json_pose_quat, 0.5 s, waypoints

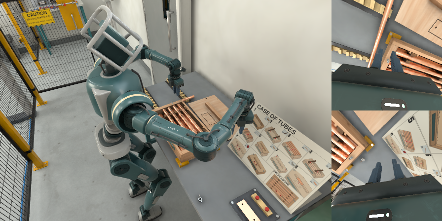R 492 -366 183, -1 0 -100, 89 -46 -1, 30. L 412 124 141, 2 1 -100, 16 -99 -1, 23. Base. Camera -55 -860 941, 27 70 -66, 90 -42 -8
{"right": {"position": [0.492, -0.366, 0.183], "rotation": [0.003, -0.853, -0.521, 0.006], "gripper": 0.030}, "left": {"position": [0.412, 0.124, 0.141], "rotation": [0.005, -0.997, -0.078, -0.010], "gripper": 0.023}, "base": [0.000, 0.000, 0.000]}

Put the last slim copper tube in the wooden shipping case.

{"right": {"position": [0.492, -0.365, 0.183]}, "left": {"position": [0.426, 0.147, 0.117], "rotation": [0.008, -1.000, -0.001, -0.008]}}
